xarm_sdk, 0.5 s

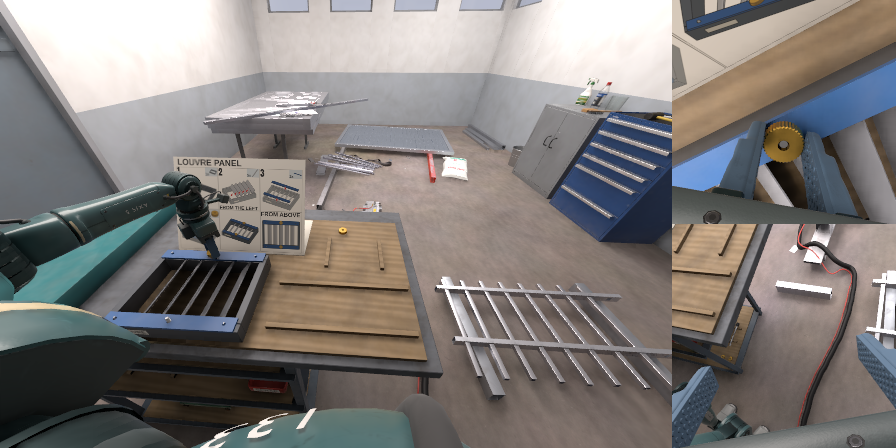R 348 -391 289, 53 48 -70, 64 -77 -5, 110. L 439 517 83, 0 0 -100, -42 -91 0, 30. Base. Camera 111 28 538, 75 26 -61, 32 -95 0
right.set_servo_cartesian([348.1, -391.3, 288.6, -176.3, -45.3, 37.0])
right.set_gripper_position(850)
left.set_servo_cartesian([439.0, 517.0, 82.7, -180.0, 0.0, -24.9])
left.set_gripper_position(231)
base.move(0.0, 0.0, 0.0)

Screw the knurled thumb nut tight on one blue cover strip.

right.set_servo_cartesian([348.0, -391.2, 288.6, -176.3, -45.3, 37.0])
left.set_servo_cartesian([438.6, 517.1, 82.8, -180.0, 0.0, -32.6])
left.set_gripper_position(179)
